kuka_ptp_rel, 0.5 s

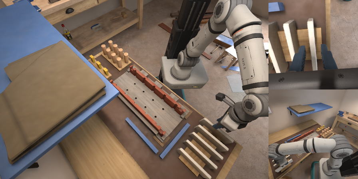R joints -1 11 98 0 71 -42, 535 5 107, 0 0 -100, -67 74 -1, 30. Torso joints 300. Base. Camera 671 -381 683, -49 0 -87, 2 100 -1

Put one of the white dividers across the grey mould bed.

PTP_REL {A1 0.14, A2 0.81, A3 2.20, A4 0.00, A5 -3.01, A6 -0.15}
